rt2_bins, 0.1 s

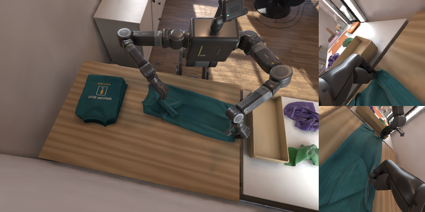R 364 -307 112, 12 -7 -99, 45 89 0, 0, tips 13 48 122, 21 48 125, 2 49 125, -13 47 121, -28 49 109. L 607 166 48, 0 0 -100, -53 -85 0, 0, tips 14 -41 125, 21 -53 126, 4 -48 125, -12 -47 121, -27 -49 109. Base. Camera 861 -297 1070, -40 -2 -92, -3 100 -1

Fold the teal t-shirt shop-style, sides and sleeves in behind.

0 127 129 127 128 128 128 255 128 128 128 128 128 128 128 128 128 128 128 128 128 128 128 128 128 128 128 128 128 255 128 128 128 128 128 128 128 128 128 128 128 128 128 128 128 128 128 128
